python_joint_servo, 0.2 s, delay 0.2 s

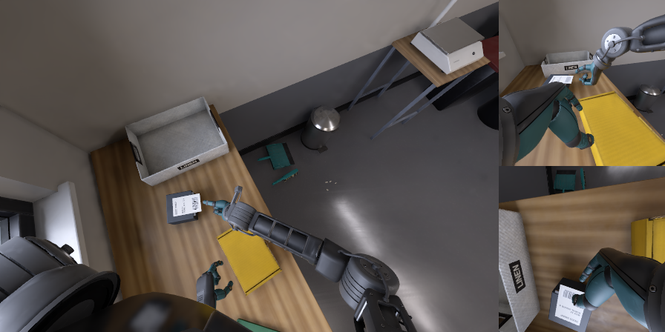R joints 40 7 -99 85 -139 40 -17, 272 231 108, -17 93 -32, 20 -28 -94, 17, tips 15 24 124, 16 69 126, 6 43 74, -10 40 66. L joints -31 28 -78 117 109 96 -33, 83 54 149, 43 -28 -86, -56 -83 -1, 35, tips 15 -14 124, 15 -83 126, 6 -44 75, -10 -40 67. Torso joints 757. Base. Head 26 69. Camera 210 24 895, 33 16 -93, 43 -90 0
right.servo_j([0.701, 0.122, -1.730, 1.491, -2.419, 0.700, -0.289])
right.gripper.move(0.017)
right.move_thumb(0.015, 0.024, 0.124)
right.move_index(0.016, 0.069, 0.126)
right.move_middle(0.006, 0.043, 0.074)
right.move_ring(-0.010, 0.040, 0.066)
left.servo_j([-0.547, 0.486, -1.359, 2.048, 1.905, 1.670, -0.571])
left.gripper.move(0.035)
left.move_thumb(0.015, -0.014, 0.124)
left.move_index(0.015, -0.083, 0.126)
left.move_middle(0.006, -0.044, 0.075)
left.move_ring(-0.010, -0.040, 0.067)
torso.move(0.757)
base.move(0.000, 0.000, 0.000)
head.move(0.448, 1.201)

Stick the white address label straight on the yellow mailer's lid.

right.move_index(0.015, 0.069, 0.126)
right.move_middle(0.006, 0.044, 0.074)
right.move_ring(-0.010, 0.040, 0.065)
left.gripper.move(0.032)
left.move_thumb(0.015, -0.013, 0.124)
left.move_index(0.015, -0.075, 0.126)
left.move_middle(0.006, -0.044, 0.074)
